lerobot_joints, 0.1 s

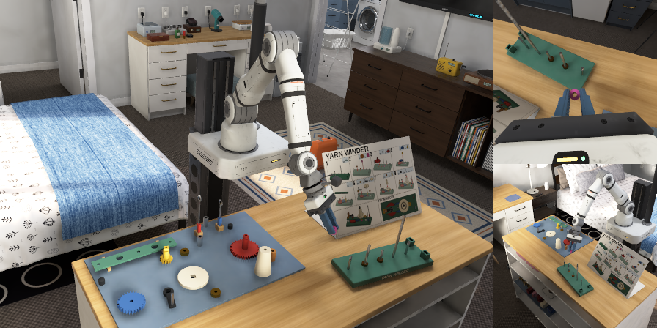R joints 10 35 114 90 19 -118, 656 -35 988, 54 23 -81, 39 -92 -1, 18. Torso joints 594. Base. Camera 1436 -959 1811, -71 52 -47, 56 83 8
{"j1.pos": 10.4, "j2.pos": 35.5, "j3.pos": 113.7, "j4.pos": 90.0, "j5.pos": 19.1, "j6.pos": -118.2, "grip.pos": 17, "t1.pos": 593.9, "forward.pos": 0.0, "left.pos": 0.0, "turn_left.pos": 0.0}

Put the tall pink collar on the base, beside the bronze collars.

{"j1.pos": 5.3, "j2.pos": 34.4, "j3.pos": 109.1, "j4.pos": 75.7, "j5.pos": 18.1, "j6.pos": -100.1, "grip.pos": 0, "t1.pos": 593.9, "forward.pos": -0.1, "left.pos": 0.0, "turn_left.pos": 0.0}
